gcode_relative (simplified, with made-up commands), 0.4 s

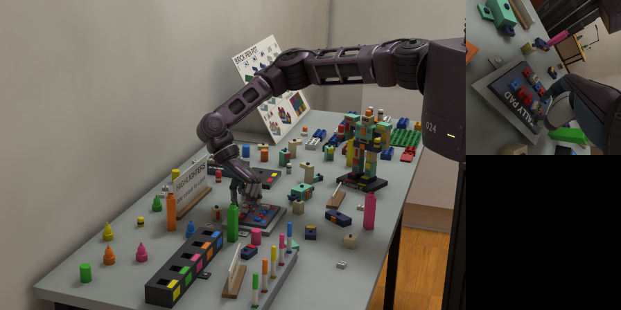R 417 -309 822, 19 20 -96, -73 68 0, 16, tips 11 19 104, 13 58 105, 6 37 54, -9 36 48, -19 35 43. Base. Camera 1084 1077 1519, -39 -85 -35, -91 41 1

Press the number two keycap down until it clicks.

G91 G1 X0.2 Y0.3 Z10.1 A0.0 B0.0 C0.0 S17.0
M100 (thumb) 1.3 2.0 0.8
M100 (index) -1.0 -1.5 0.2
M100 (middle) 0.0 1.2 4.7
M100 (ring) 0.0 -2.1 4.1
M100 (little) 0.3 -0.7 3.0
